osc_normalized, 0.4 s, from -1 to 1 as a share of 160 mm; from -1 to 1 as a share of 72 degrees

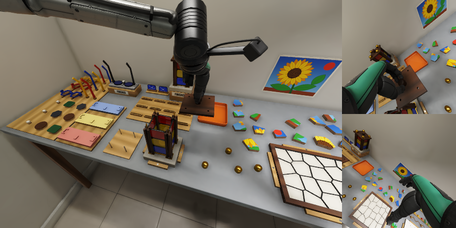R 408 -364 418, 1 0 -100, 100 -1 1, 96, tips 15 -12 123, 21 106 124, 4 106 125, -13 107 122, -28 104 102. L 506 -12 219, 2 0 -100, -99 16 -2, 14, tips 15 -32 124, 23 -62 125, 6 -60 125, -10 -41 58, -21 -40 52. Base. Head 9 33. Camera 161 13 461, 72 13 -68, 15 -99 -3

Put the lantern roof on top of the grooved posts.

[0.000, 0.000, 0.000, 0.000, 0.000, 0.000, -1.00, 0.000, 0.000, 0.000, 0.000, 0.000, 0.000, 0.000, 0.000, 0.000, 0.000, 0.000, 0.000, 0.000, 0.000, 0.000, -0.284, 0.520, 0.031, 0.005, 0.003, 0.007, 1.00, 0.000, 0.000, 0.000, 0.000, 0.000, 0.000, 0.000, 0.000, 0.000, 0.000, 0.000, 0.000, 0.000, 0.000, 0.000, 0.000, 0.000, 0.000, 0.000, 0.000]
